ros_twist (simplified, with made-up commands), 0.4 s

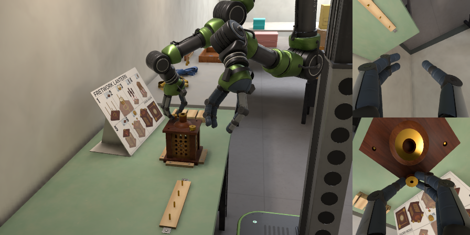R 503 113 939, 3 0 -100, 68 73 2, 17, tips 0 -18 145, 12 15 146, -12 16 146. L 272 559 1105, 25 43 -87, -78 62 9, 46, tips 0 32 146, 12 -31 146, -12 -31 147. Base. Camera 198 1335 1441, 22 -90 -38, -97 -23 -3

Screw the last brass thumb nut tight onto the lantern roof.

right_twist: {linear: {x: 0.000, y: 0.004, z: -0.001}, angular: {x: 0.03, y: 0.10, z: -2.18}}
right_gripper: {position: 0.001}
right_thumb: {thumb_x: 0.000, thumb_y: 0.000, thumb_z: 0.000}
right_index: {index_x: 0.000, index_y: 0.000, index_z: 0.000}
right_middle: {middle_x: 0.000, middle_y: 0.000, middle_z: 0.000}
left_twist: {linear: {x: 0.000, y: 0.000, z: 0.000}, angular: {x: 0.00, y: 0.00, z: 0.00}}
left_gripper: {position: 0.046}
left_thumb: {thumb_x: 0.000, thumb_y: 0.000, thumb_z: 0.000}
left_index: {index_x: 0.000, index_y: 0.000, index_z: 0.000}
left_middle: {middle_x: 0.000, middle_y: 0.000, middle_z: 0.000}
cmd_vel: {linear: {x: 0.000, y: 0.000}, angular: {z: 0.000}}
